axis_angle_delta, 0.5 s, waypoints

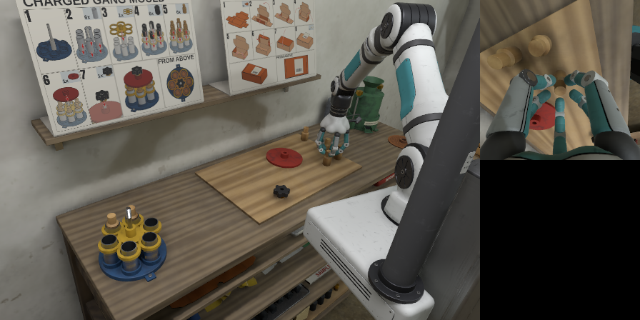R 603 -224 74, 0 0 -100, -49 87 0, 34, tips 0 -25 146, 24 -8 146, 15 20 147, -15 20 146, -24 -8 146. Base. Camera -305 629 723, 76 -40 -52, -42 -90 7

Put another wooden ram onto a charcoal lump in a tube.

position: -0.1 0.0 -0.7; rotation: -0.09 -0.99 -0.09 0.1; gripper: 2.9; thumb: 0.0 0.4 0.0; index: -0.5 0.1 0.0; middle: -0.3 -0.4 0.0; ring: 0.3 -0.3 0.0; little: 0.4 0.1 0.0
base: 0.0 0.0 0.0
